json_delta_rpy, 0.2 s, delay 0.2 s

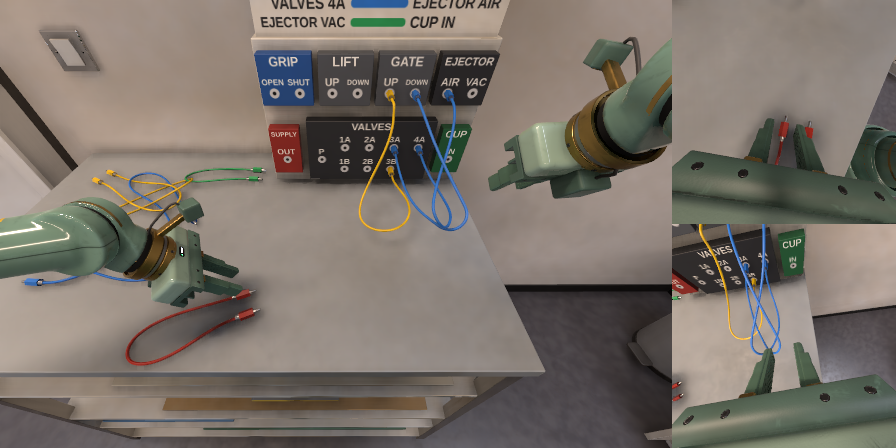R 494 -241 1050, 57 5 -82, 10 -100 0, 28. L 448 179 873, 23 -53 -81, -92 -38 -1, 28. Base. Head 0 46. Camera 184 0 1285, 69 0 -72, 0 -100 0

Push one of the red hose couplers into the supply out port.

{"left": {"position": {"x": -0.3, "y": -0.9, "z": -12.5}, "rotation": {"roll": -0.4, "pitch": 0.1, "yaw": 0.1}}}
